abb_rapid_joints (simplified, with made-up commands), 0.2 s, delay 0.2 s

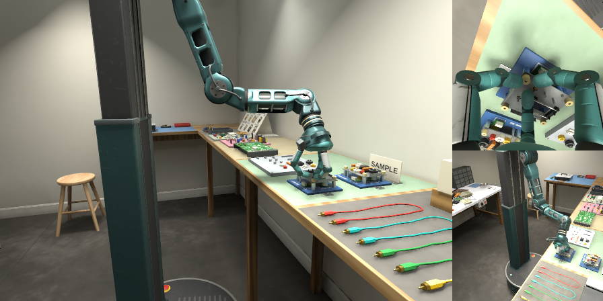R joints 9 12 76 -38 -74 -107, 460 -124 28, 0 0 -100, -24 97 0, 18, tips 0 -16 135, 15 9 135, -15 9 135. Torso joints 826. Base. Camera 154 -867 277, 5 98 -20, 100 -6 -2
MoveAbsJ [8.5,12.1,76.3,-38.3,-74.4,-106.6], v10, fine, tool0;
g_MoveTo 17.6;
Set_thumb [0.0,-16.4,134.9];
Set_index [15.1,8.7,135.3];
Set_middle [-15.1,8.7,134.8];
Set_torso [826.3];
Set_base [0.0,0.0,0.0];

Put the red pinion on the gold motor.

MoveAbsJ [-2.4,8.7,88.0,-38.7,-85.0,-106.3], v300, fine, tool0;
g_MoveTo 19.4;
Set_thumb [0.0,-18.4,135.9];
Set_index [15.3,8.8,136.6];
Set_middle [-16.2,8.8,136.5];
